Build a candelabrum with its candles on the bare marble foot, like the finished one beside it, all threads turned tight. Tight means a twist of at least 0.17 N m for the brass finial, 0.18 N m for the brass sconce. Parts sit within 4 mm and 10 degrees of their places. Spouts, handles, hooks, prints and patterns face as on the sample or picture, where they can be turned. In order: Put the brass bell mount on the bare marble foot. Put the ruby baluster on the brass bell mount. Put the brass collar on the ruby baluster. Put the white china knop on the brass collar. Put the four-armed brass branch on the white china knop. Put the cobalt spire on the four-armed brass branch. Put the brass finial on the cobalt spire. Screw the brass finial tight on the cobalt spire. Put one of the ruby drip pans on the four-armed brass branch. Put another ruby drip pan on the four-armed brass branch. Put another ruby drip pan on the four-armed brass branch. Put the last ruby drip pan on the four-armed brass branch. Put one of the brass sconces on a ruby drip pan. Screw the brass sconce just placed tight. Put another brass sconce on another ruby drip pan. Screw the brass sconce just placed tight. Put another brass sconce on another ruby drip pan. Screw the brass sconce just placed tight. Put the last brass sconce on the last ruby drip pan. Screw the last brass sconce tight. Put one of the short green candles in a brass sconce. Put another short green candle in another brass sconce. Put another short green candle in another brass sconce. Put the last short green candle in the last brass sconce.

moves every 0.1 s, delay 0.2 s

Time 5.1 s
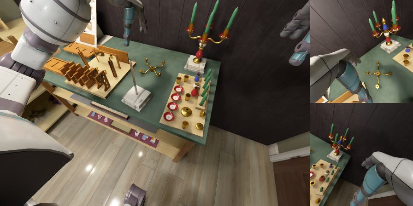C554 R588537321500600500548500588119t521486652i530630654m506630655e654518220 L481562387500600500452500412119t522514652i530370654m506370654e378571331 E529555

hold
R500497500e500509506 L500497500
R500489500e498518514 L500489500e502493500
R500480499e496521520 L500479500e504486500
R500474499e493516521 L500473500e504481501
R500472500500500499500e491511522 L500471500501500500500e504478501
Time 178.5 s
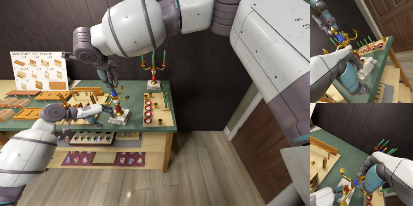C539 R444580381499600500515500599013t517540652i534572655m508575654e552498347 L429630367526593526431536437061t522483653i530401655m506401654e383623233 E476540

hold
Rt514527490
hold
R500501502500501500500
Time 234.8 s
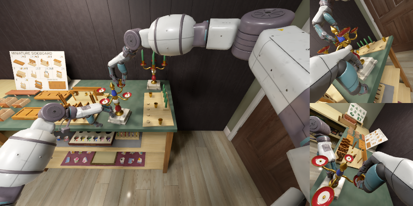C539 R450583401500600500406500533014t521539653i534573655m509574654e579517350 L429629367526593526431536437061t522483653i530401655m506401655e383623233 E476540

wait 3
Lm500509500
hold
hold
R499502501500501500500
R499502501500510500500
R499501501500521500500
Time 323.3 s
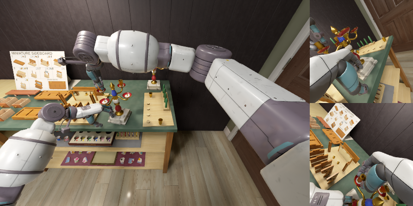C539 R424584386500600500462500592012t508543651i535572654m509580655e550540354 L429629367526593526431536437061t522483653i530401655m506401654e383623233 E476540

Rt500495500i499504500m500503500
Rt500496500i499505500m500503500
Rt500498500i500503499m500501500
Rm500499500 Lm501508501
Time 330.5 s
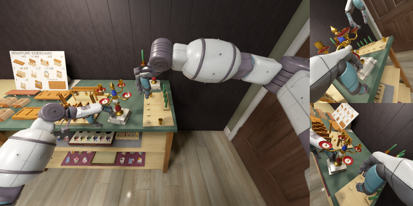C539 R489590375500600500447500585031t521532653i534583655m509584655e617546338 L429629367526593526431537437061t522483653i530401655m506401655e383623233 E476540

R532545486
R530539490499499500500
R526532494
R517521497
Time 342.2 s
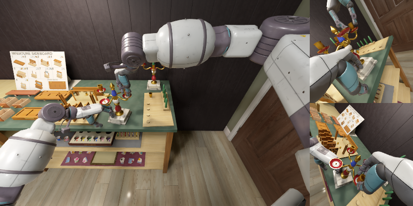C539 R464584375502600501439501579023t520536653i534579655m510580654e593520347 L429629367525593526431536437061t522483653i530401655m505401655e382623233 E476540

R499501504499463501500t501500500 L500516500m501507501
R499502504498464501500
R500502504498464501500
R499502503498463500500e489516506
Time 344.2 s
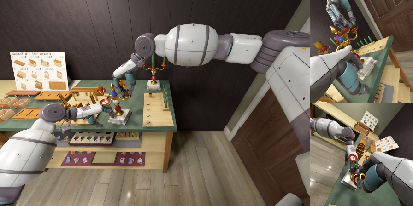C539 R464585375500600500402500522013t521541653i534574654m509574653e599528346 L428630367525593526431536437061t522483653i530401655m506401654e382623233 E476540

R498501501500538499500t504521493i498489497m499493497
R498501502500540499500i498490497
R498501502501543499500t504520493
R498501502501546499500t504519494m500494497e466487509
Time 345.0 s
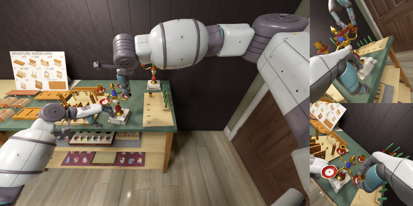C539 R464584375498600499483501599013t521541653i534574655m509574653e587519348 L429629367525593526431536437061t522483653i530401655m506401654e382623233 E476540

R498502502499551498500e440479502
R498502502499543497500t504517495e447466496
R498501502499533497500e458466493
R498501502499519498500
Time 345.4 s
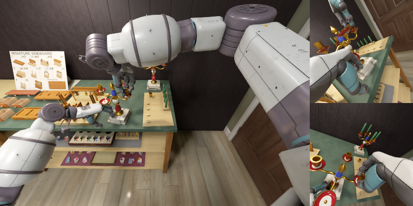C539 R463584375498600500551501586013t521541653i534574655m509575654e566514351 L429629367525593526431536437061t522483653i530401655m506401654e382622233 E476540

hold
Lm501508500
R499501502499500499500
Rt504511497i499494498m500497499
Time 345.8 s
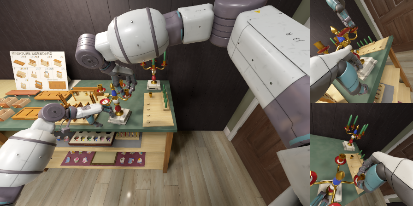C539 R463584375499600500569500572013t521541653i534574655m509575654e556506350 L429629367525593526431536437061t522483653i530401655m506401654e382623233 E476540

R498501501t502506499i499497499m500499499e497494498
Rt500501500i500499500m500499500e497490497 L501516500
R498501501500494500500t500499500i499500500m500500499e499485495 Lm500508501
R498501501500484500500i500501500m500501500e511485495
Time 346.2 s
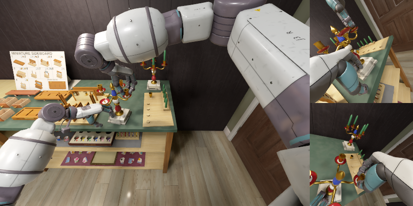C539 R463584375500600500569500572015t521540653i534575655m509575654e555505349 L429629367525593526431536437061t522483653i530401655m506401654e382622233 E476540

R499502501499470500500t500499500
R500501502499458500500t500499500m500501500
R501502502500451500500t500497499i500502499m500502499
R500501502500449501500t500498499
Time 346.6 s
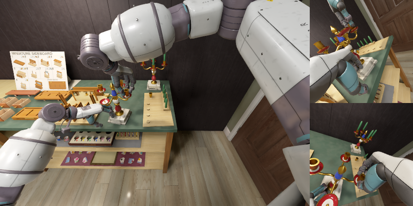C539 R463584375501600500546500589018t521539653i534577655m508577654e559501348 L429630367526593526431536437061t522483653i530401655m506401654e383623233 E476540

R500501502499449501500t500498500m500502500e557513494 Lm500508502
R500502502499449501500
R500502502499451502500e549517492
R501502503499454502500i500501500
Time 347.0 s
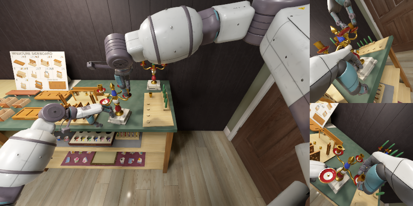C539 R463584375502600500477501597022t520536652i534579654m508580654e580505347 L429629367526593526431536437061t522483653i530401655m506401654e382623233 E476540

R501501504499458502500m500499500e531513493
R500502504499461501500 Lm501508501
R499502503499464501500t501500500m501500500
R499502503499466501500
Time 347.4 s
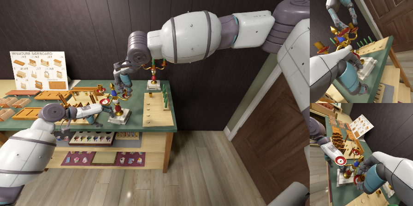C539 R464584374501600501424501565023t520536653i534580654m508580654e595510344 L429629367526593526431536437061t522483653i530401655m505401655e382622233 E476540

R500503504498467501500 Lm501508500
R499502504498466501500
R499503503498465500500
R499503503499463500500
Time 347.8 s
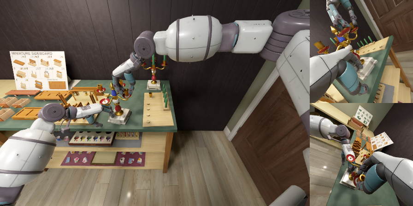C539 R464584375501600501402500522023t521536653i534580654m509580654e599517344 L429629367526593526431536437061t522483653i530401655m506401655e382623233 E476540

R499503502499461499500 Lm500508501
R498502502498462500500t500502500i500497500m500497500e473518511
R498502502498466499500t500504500i500496500m500496500
R499502502498476499500i500496500m500496500
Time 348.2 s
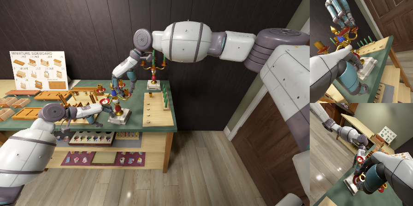C539 R464584375500600502405500470023t521536653i534580654m509580654e594528348 L429629367525593526431536437061t522483653i530401655m506401654e382623233 E476540

R499502501498488499500t500498500i500496500m500496500
R499502501499502499500t500503499i499499500m500499500 Lm500508501
R499502502499516499500t501516495i499494498m499494497
R499502502499528499500t503529490i498489496m499489495e521489493
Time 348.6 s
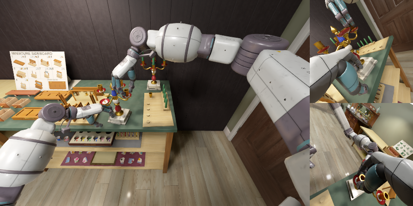C539 R464584375499600500416500445018t521537653i534575654m509575654e586532350 L429629367526593526431536437061t522483653i530401655m506401654e383623233 E476540

R499501501500536500500t504533488i498486495m499487494
R499501501500539500500t504528490i498487495m499488495e526478489
R499501501500538501500t504530489i497486495m499487494
R498501501500536501500t504528489i497487495e515473490 Lm501507501
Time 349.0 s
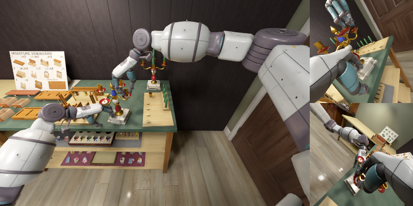C539 R464584375501600500402501482013t521541652i534574654m509574654e593528348 L429629367526593526431536437061t522483653i530401655m506401654e382623233 E476540

R498501501500535500500t504526491i497488496m499489495
R498501501500534500500t504524491i498489496
R497501501500534500500t504523492m500490495
R498501501500535500500t504522493i498490497m500491496e494490500
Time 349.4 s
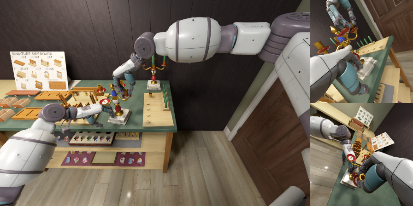C539 R464585375501600499405501532013t520541652i533574654m508574654e599518344 L428630367526593526431536437061t522483653i530401655m506401654e382623233 E476540

R498501502500537499500t504521493
R498501502500540499500
R497501502501544499500t504520493m500491496e468486507
R497501501501548499500e458483508
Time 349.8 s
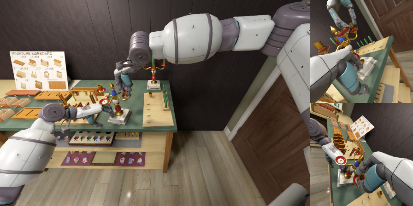C539 R464584375500600499432501573013t521541652i533575654m508574654e597513344 L428629367526593526431536437061t522483653i530401655m506401654e382623233 E476540

R497502502500550499500t504519494i499490496
R497502502500552498500e444485508
R497502502500552498500 Lm500507501
R497501502500552498500e440491505
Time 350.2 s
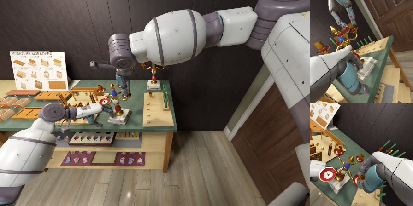C539 R464584375498600499492501600013t521541652i534574654m509574654e583508347 L429629367525593526431536437061t522483653i530401655m506401654e382623233 E476540

R498501502499547498500
R498502502499539498500t504521493e454490499
R498502502499526498500e467486496
R498501501500513498500
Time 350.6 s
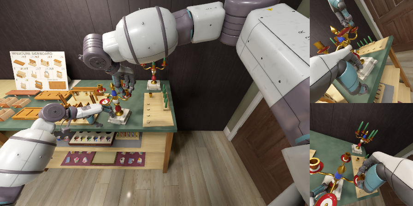C539 R463584375499600500556501583013t521541652i534574654m509575654e563505349 L429630367526593526431536437061t522483653i530401655m506401654e383623233 E476540

hold
R499501502
hold
hold
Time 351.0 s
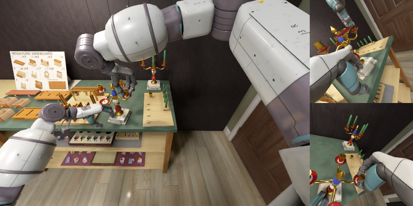C539 R463584375500600501569500572013t521541652i534575654m509575654e554502348 L429629367526593526431536437061t522483653i530401655m506401654e383623233 E476540

Ri497489496m499490495
R498501502
hold
Rt505522493m500490496
Ri498488496m500489496
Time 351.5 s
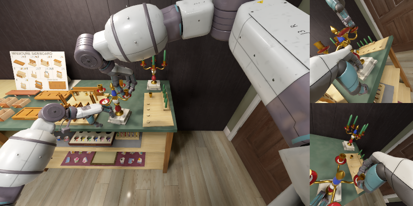C539 R463584375500600500569500572013t521541652i533575654m508575653e554502348 L429629367526593526431536437061t522483653i530401655m506401654e382623233 E476540

Rt505522492
Rm500489495 Lm501507502
Rt503517495i499491497m500492497
Rt501506499i499497499m500497499
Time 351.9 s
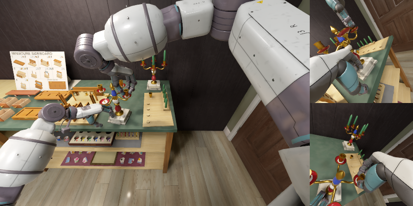C539 R463584375500600500569500572013t521541652i533575654m508575654e554502348 L429629367526593526431536437061t522483653i530401655m506401654e382623233 E476540

R499501502499498500500t500499500i499500500m499500500
R499502502499489500500i500501500m500501500
R499502502500477500500t500499500e520495498 Lm500507501
R500502502500464501500i500501500m500501500
R500501502500454501500t500498500i500502500m500502500e547501497
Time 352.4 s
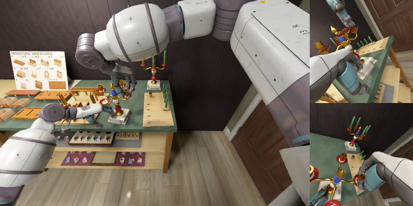C539 R463584375501600500562500578016t521540653i533577655m508576654e556502348 L429629367526593526431536437061t522483653i530401655m506401655e383623233 E476540

R500502502500450501500m500502499e554505496
R500502502500448501500
R500502502499448501500i500500499e556513493
R500502503499449501500i500499500
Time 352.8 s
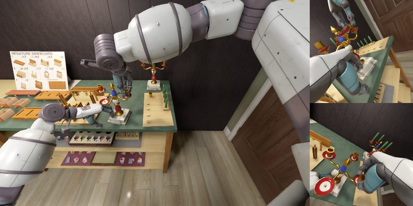C539 R463584375501600500504500600020t521538653i534579654m508579654e571501347 L429629367526593526431536437061t522483653i530401655m506401655e382623233 E476540

R500501503499453501500e543513492
R500502503499457502500m500499500e533508492 Lm500507500
R500501503499461502500
R500502503499464502500t500499500i500501500m500500501
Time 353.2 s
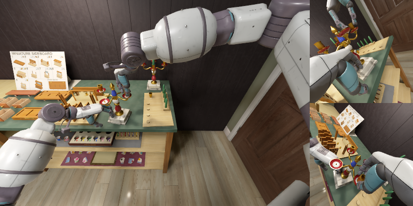C539 R463584374502600500440501580020t521538653i534578654m508579654e590506344 L428629367526593526431536437061t522483653i530401655m506401655e382623233 E476540

R500502504499466501500
R499502504499467501500
R499502504499467500500t500499500m501501500e504536507 Lm501507501
R499503503499466500500e497542510
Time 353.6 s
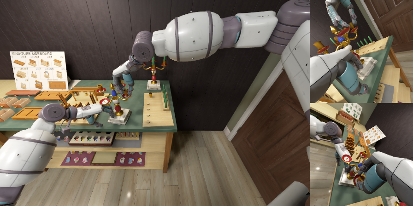C539 R464584375501600501409500540021t521537653i534579654m508579654e598511343 L429630367526593526431536437061t522483653i530401655m505401654e382623233 E476540

R500504503498465500500
R499502503498462500500 Lm501507502
R499503502498460500500i500499500m500499500e476522511
R498503502498463500500t500503500i500496500m500496500 Lm500507502
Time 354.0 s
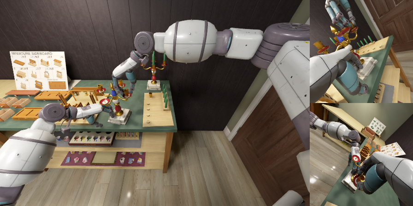C539 R464584375500600501400500500023t521536653i534579654m509580654e598524346 L429630367525593526431536437061t522483653i530401655m506401654e382623233 E476540

R498502502499468499500t500504500i500495500m500495500
R498502502499479499500t500500501i500495500m500495500
Rt501505499i500498499m500498499
R499503501498507499500t502519494i499493497m499493496e503496499
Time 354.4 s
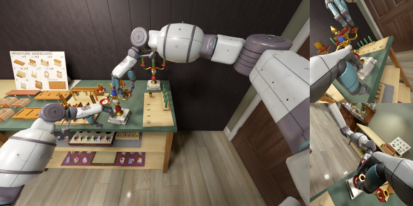C539 R464584375499600501415500448018t521537653i534575655m509576654e588532350 L429629367525593526431536437061t522483653i530401655m506401654e382623233 E476540

R500502501499520499500t503527490i498490496m499491495
R500502501499531500500t502523492i498491497
R499501501500538500500i498490497e528482489 Le501499504
R499501501500540500500t503525492i498488496m499490496 Lm500507501
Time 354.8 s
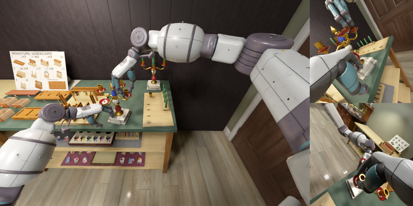C539 R464584375501600500408501460013t521540652i534574654m509574653e589531350 L429629367526593526431536437061t522483653i530401655m506401654e382623233 E476540

R498501501500538500500t504527490i498487495m499489495e517474490
R498501501500536501500i498487495m500488495
R498501501500535501500m500489496
R498501501500534500500t504525491i497488496m500490496
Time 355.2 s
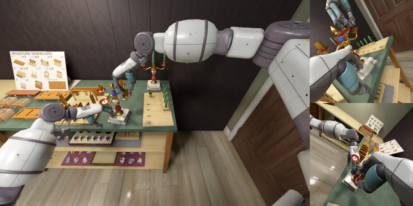C539 R464584375501600500400501506012t521541652i534574654m508574653e598523346 L429629367526593526431536437061t522483653i530401655m506401654e382623233 E476540

R498501501500534500500e496493500
R498502501500536500500t504523492i497489496m499491496e492505504
R498502501500539500500t504522492i498489496 Lm501507501
R498502501500542499500t503521493i498490497m500492497
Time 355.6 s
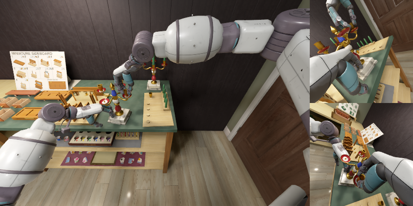C539 R464584375500600499414501551013t521541652i534574654m509574653e599516344 L429629367526593526431536437061t522483653i530401655m506401654e382623233 E476540

R497502502500546499500e464488509
R497502502500550499500e454485510
R498502502500552499500t504520494
R497502502500553499500e444488509
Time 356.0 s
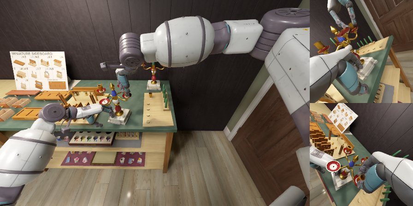C539 R464584375499600499463501593013t520540652i534574654m509574653e591516347 L428630367525593526431536437061t522483653i530401655m506401654e382623233 E476540

R497502502500553498500t504519494m500492497
R497502502500551498500t503519494i498491497m500493497e442489504
R497502502499544498500t503518494e448479498
R498502502499534498500e458470493
